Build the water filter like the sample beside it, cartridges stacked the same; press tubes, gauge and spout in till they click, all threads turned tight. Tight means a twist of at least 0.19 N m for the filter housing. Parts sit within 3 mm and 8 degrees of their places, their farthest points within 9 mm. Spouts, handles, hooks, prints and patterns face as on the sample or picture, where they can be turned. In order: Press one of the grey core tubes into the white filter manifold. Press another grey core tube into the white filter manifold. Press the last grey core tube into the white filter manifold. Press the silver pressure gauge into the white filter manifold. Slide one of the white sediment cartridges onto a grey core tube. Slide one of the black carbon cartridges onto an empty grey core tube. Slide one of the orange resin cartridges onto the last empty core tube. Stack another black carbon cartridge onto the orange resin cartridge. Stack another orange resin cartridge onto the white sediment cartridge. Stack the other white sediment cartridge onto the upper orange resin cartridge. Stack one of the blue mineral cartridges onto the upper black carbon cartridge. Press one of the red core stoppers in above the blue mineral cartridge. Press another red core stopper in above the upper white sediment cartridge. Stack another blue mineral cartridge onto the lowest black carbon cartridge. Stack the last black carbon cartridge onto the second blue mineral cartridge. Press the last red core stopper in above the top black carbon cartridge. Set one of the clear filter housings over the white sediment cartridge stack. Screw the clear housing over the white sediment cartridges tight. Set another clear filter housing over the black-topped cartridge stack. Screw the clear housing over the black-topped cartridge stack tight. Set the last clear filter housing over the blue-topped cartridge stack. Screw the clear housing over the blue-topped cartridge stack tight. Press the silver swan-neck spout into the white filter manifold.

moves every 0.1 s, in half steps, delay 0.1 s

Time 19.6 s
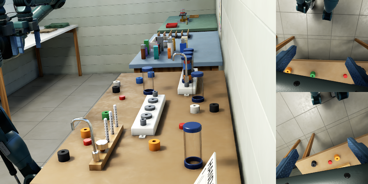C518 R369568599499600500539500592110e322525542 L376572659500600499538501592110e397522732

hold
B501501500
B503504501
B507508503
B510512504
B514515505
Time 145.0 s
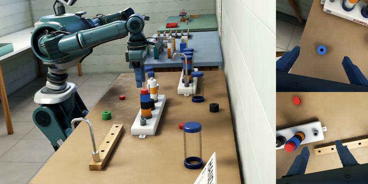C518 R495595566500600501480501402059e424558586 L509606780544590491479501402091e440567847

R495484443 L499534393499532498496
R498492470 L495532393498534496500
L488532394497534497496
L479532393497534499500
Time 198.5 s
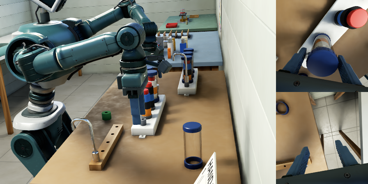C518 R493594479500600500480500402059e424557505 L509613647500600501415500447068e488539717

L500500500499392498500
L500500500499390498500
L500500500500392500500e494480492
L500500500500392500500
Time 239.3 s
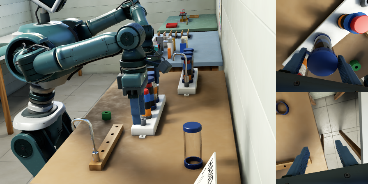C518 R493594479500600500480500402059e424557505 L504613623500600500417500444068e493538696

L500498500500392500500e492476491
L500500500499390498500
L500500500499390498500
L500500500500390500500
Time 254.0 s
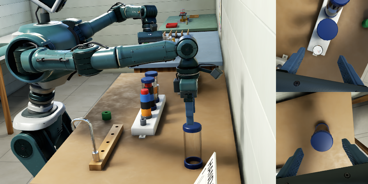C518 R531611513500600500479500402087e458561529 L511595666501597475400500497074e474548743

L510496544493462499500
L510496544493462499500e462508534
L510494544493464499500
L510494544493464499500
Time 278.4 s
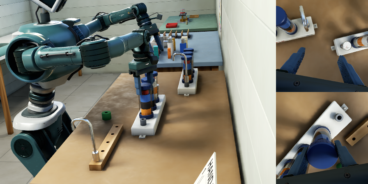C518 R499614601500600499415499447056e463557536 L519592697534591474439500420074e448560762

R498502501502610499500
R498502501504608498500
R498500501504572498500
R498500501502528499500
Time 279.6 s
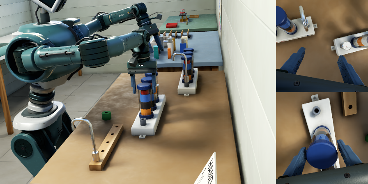C518 R499614601500600500400500507068e462557535 L519592697534591474439500420074e448560762

R500500500500404500500
R500500500499394498500
R500500500499392498500
R500500500498392501500e501496502
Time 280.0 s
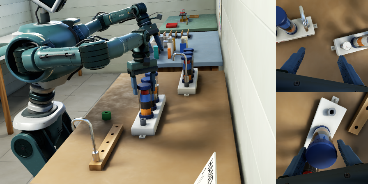C518 R499614601500600500419500442068e462558535 L519592697534591474439500420074e448560762

R500500500498392501500
R500500500499390498500
R500500500499390498500
R500500500500388500500
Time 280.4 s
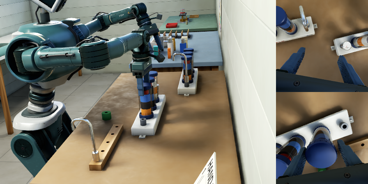C518 R499614601500600500487500401068e462559535 L519592697534591474439500420074e448560762

R500500500500390500500
R500500500500392500500
R500500500499390498500
R502500499499390498500
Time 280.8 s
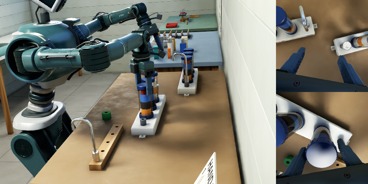C518 R499614601500600500564500423068e463560535 L519592697534591474439500420074e448560762

R500500500498390501500
R500500500498392501500e500498500
R500500500500392500500
R500500500500390500500
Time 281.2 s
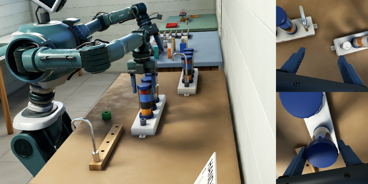C518 R499614601500600500600500494068e463561535 L519592697534591474439500420074e448560762

R500500500500390500500
R500500500499390498500
R500500500499390498500
R500500500500390500500
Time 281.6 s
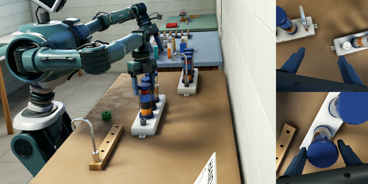C518 R499614601500600500572500569068e463562535 L519592697534591474439500420074e448560762

R500500500498390501500e500496500
R500500500497390499500
R501500502499390498500
R500500500500390500500
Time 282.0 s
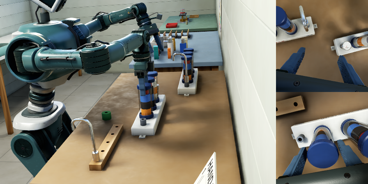C518 R499614601500600500488500599068e463562535 L519592697534591474439500420074e448560762

R500500500500390500500
R500500500500390500500
R500500500497406499500
R500500500497450499500
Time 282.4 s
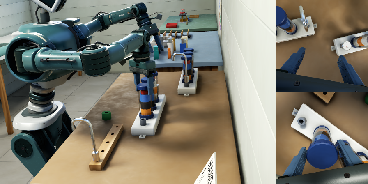C518 R499614601500600500426500567068e463563535 L519592697534591474439500420074e448560762

R500500500500486500500
hold
R500500500500500500482
hold
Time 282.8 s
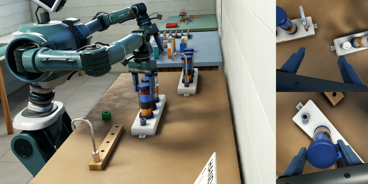C518 R499614601500600500424500565062e463563535 L519592697534591474439500420074e448560762

hold
hold
R500500500500518500500
R500500500500556500493
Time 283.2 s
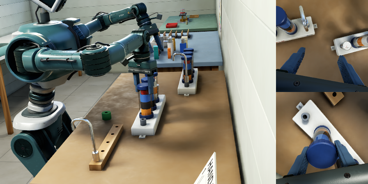C518 R499614601500600500427500569055e463563535 L519592697534591474439500420074e448560762

R500500500501588502500e501494502
R500500500501602502500
R500500500503604501504
R500500500503602501500
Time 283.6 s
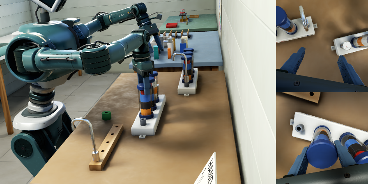C518 R499614601500600499489501599055e463562535 L519592697534591474439500420074e448560762

R500500500503602501500
R499500498503602501500
R501500497503604501500
R501500497504604498500e495492493
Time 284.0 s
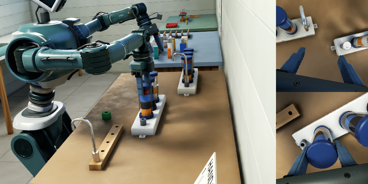C518 R499614601499600499569501573055e463562536 L519592697534591474439500420074e448560762

R501500497504604498500
R501500497504602498500
R501500497504604498500
R498500496504602498500
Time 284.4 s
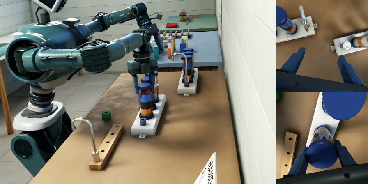C518 R499615601499600499599501514055e463561536 L519592697534591474439500420074e448560762

R498500496501604497500
R498500496501602497500
R498500496499602498500
R498500496499602498500
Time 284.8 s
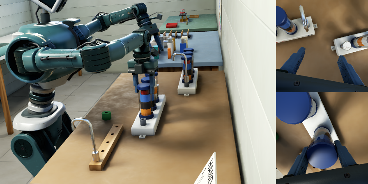C518 R499615601499600500580501440055e463561535 L519592697534591474439500420074e448560762

R498500496499602498500
R497500497500602500500
R497500497500602500500
R497500497500602500500e496488495
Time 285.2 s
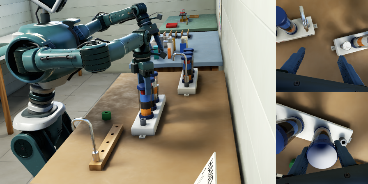C518 R499615601500600500517500401055e463560535 L519592697534591474439500420074e448560762

R497500497500604500500
R497500497500604500500
R497500497500602500500
R497500499500602500500
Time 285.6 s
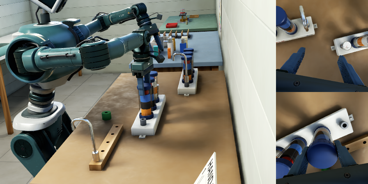C518 R499615601500600500443500418055e463558535 L519592697534591474439500420074e448560762

R497500499502592499500
R497500499502570499500
R497500499502544499500
R497500499502522499500
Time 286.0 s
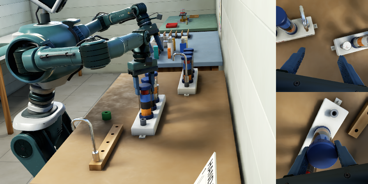C518 R499615601500600499410500457055e463558536 L519592697534591474439500420074e448560762

hold
hold
R500500500500500500500
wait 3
R499500498500500500518
hold
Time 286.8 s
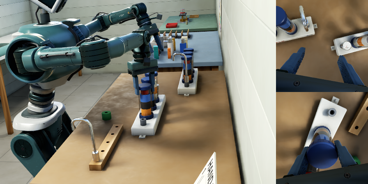C518 R499615601500600499408500460055e463558536 L519592697534591474439500420074e448560762

R498500501
R498500501502500499500
hold
R500500500
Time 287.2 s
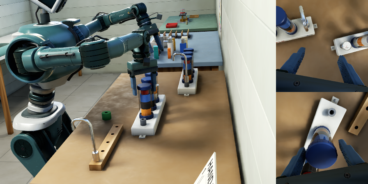C518 R499615601500600500408500460073e462558535 L519592697534591474439500420074e448560762

hold
hold
R500496500
R500472500
R496448495500500500497
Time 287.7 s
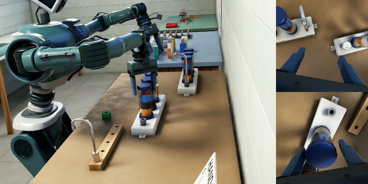C518 R499612601500600500408500460073e462557535 L519592697534591474439500420074e448560762

R482442473500492500500
R469450448498482501496
R457470427498474501500
R450490415497470499496
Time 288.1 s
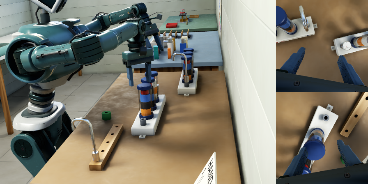C518 R493602591500600499414500450066e455553527 L519592697534591474439500420074e448560762

R445498410499468498500
R445498410500468500496
R446498412498470501500
R449500413497470499496
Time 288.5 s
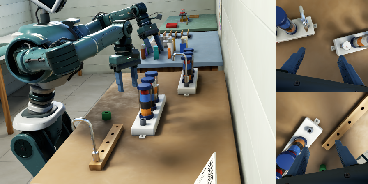C518 R480601569502600499430501429054e437556511 L519592697534591474439500420074e448560762

R449500413497468499500
R447498414497468499496
R447498414497470499500
R449500413497470499496
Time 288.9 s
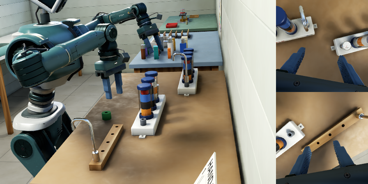C518 R469601552503600498446500416050e415560502 L519592697534591474439500420074e448560762

R448498411499468498500
R449498413500468500496
R449498413497470499500
R452498416497470499500
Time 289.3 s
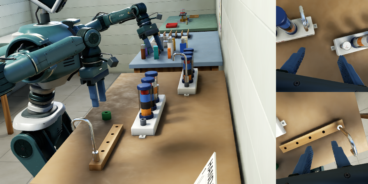C518 R458601533504600499467500406042e391564500 L519592697534591474439500420074e448560762

R462500434499476498500
R473500453499482498500
R487500475
R497500493498498501497
